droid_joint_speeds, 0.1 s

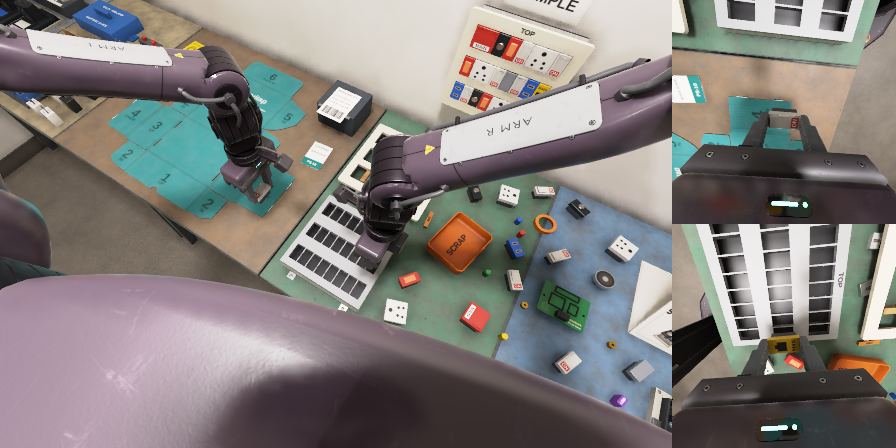R joints 103 -3 -131 100 -47 6 -65, 377 19 103, 0 0 -100, 97 -25 0, 44. L joints 96 56 -124 101 -61 -2 -151, 445 303 111, 0 0 -100, -97 25 0, 44. Torso joints 844. Base. Camera 117 22 715, 44 14 -89, 30 -95 0

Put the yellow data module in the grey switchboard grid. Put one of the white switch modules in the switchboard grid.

[-0.08, 0.00, -0.04, -0.05, 0.01, -0.04, 0.04, 0.69, 0.00, 0.00, 0.00, 0.00, 0.00, 0.00, 0.00, 0.69, 0.000, 0.000, 0.000, 0.00]
